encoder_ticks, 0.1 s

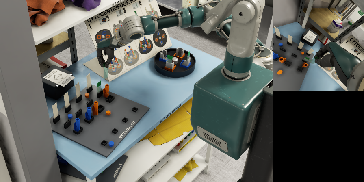R joints 90 37 -93 96 59 -59 58, 637 -40 168, 4 10 -99, 98 19 5, 0, tips 15 41 125, 23 54 126, 7 53 126, -10 42 58, -22 41 52. Torso joints 693. Base. Camera -344 833 1113, 52 -56 -64, -74 -68 0
3070,2469,995,3137,2723,1381,2712,0,15,41,125,23,54,126,7,53,126,-10,42,58,-22,41,52,693,0,0,2048

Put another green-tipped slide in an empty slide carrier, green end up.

3075,2566,986,3150,2789,1443,2626,0,15,49,122,23,52,125,6,48,124,-10,41,59,-21,41,52,693,0,0,2048
